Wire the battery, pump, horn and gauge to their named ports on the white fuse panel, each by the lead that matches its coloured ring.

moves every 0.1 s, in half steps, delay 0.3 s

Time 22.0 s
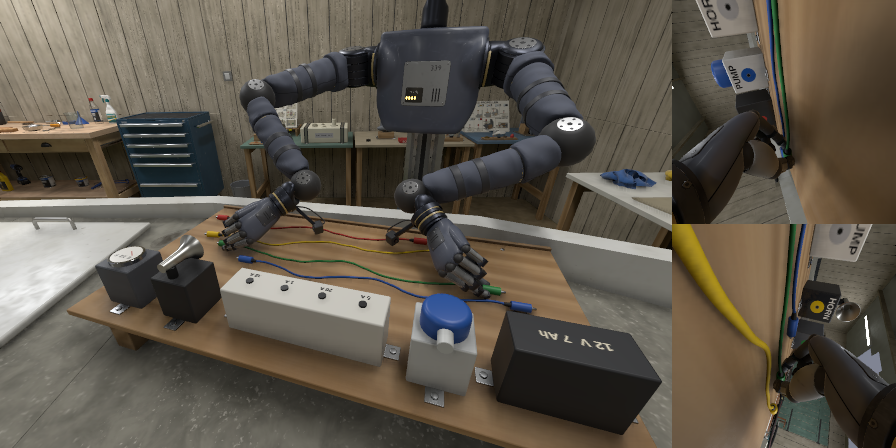C528 R435591403418553520476500403002t515535625i515562627m506543574r490540566l478539560e445519473 L564591361578553468538500593003t514465625i515438627m506456574r490460566l479461560e611536402

R495462497501498499500t501513496i502486496m500500497r500500497l501501497 L480462502501502499500i503516494m500500497r500500497
R488448495504484499500t501508497i501491497m500500497r500500497 L450448504504516499500t501489496i502512496m500500497r500500497l501499498
R481446493510466499500t501507498i501493498m500500497r500500497l500500498e468448542 L426446510507532496500t501493498i501508498m500500497r500500497l501499498
R476456494511454498500m500500497r500500497l500500498 L417456515510542494500m500500497r500500497l500499498
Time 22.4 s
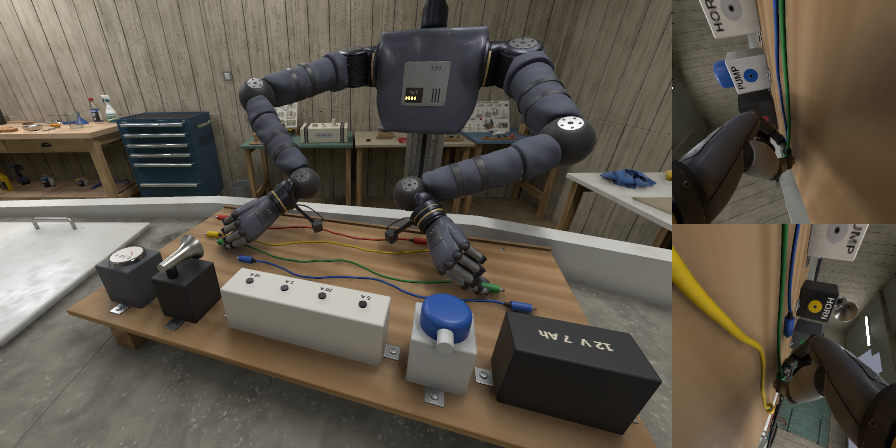C528 R435588402418553520476500403001t515536624i516560625m506544571r490540563l479539557e444518473 L563589361579553468538500593001t515464624i516440625m506456572r490460563l479461557e610535402

R478472496514450498500t501509498i501492498m500500497l500500498 L417470515512550492500t501491498m500500497l500500498
R480482496514448501500t501510497i501491497m500500497r500501498l500501498 L421480514512554492500m500500497r500499498l500500498e486468491
R483486493514448501500t502512496i502489496m500500497r500501498l500501498 L426486513510554491500t501489497i501510497m500500497r500499498l500499498
R482490495513448502500t501513496i502487496m500500497 L427490511509554489500t502488496i502512496m500500497
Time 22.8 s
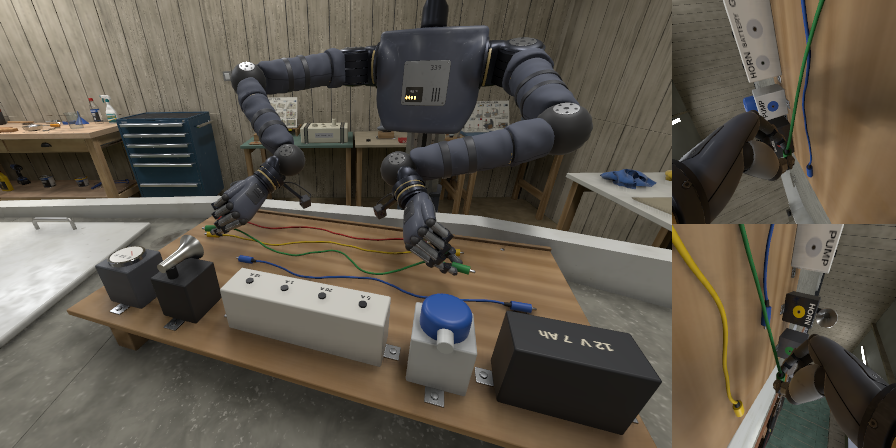C528 R429578400415553499508510401002t515535624i515561626m507544567r490540559l479540554e436507485 L544578363568553449564491576002t515465624i515440626m506455567r490460559l479460554e604528400

R482490495512448505500t502515495i503486495m500501498r499501499l500501499 L427492511511556488500t501487495i502514495r499499498l500499498
R479494494512448505500t502516494i503484494r499501499l500501499 L426494510508556488500t502485495i503515495m500500498
R478498493512448505500m500501499 L427496508505556488500t502484494i503516494r500499499
R478500490512448508500r500501499 L427498506505554488500r500498499e485474498
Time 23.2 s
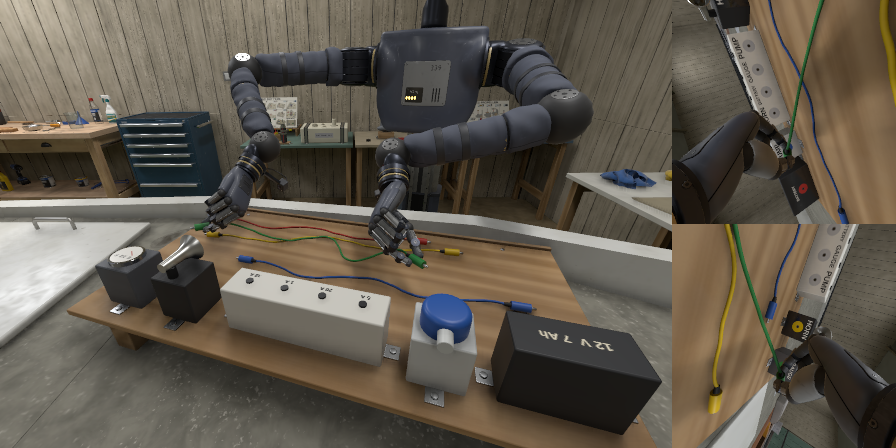C528 R426575398420552471545521413001t515536624i516560626m507544564r490541557l478541552e432502497 L527575365547552429588479542002t515464624i515440626m506455564r490459557l478459552e602522399

R478500487511448509500r500502499 L428500503504554486500e477470499
R477500486509448510500 L423504501502554485500
R474502483506448510500t502514495i501486495 L421506498501552486500
R470506476506450510500t501509497i500491497e511502461 L417508491501548489500
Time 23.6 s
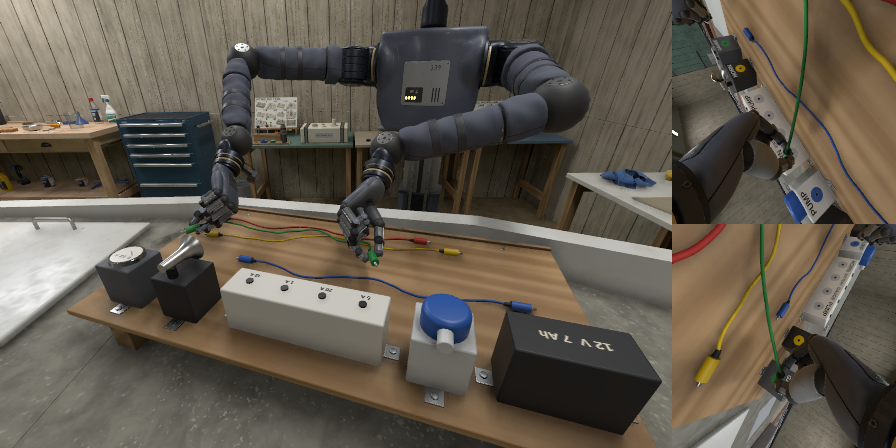C528 R421575395434552446574531440001t515536624i516560625m507545563r490542556l478542551e432494498 L509575366519551416595468502001t515464624i516440626m506455563r490457556l478458551e597517398

R469514471506454510500t501507498i500493498e509530465 L419514487499540490500
R476518473505472506500m500500501r500500501e508538469 L439514485499524496500
R486514478503488503500i501493498l501500501e506532476 L464510487499510499500
R495504488r500499501 L486504494
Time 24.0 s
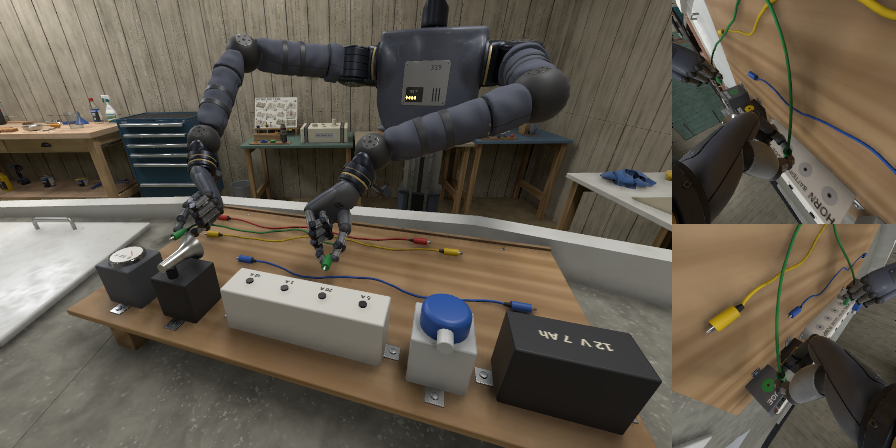C528 R415576389454550427587541473002t515536624i515561625m507545563r490543556l478542551e435494490 L490577364494550414586458469001t515464624i516440626m506455563r490457556l478458551e586514401

R503500497 Lt502489497i501511497
Lt502493498i501507498
Lm500500501r500500501
Ll500500501
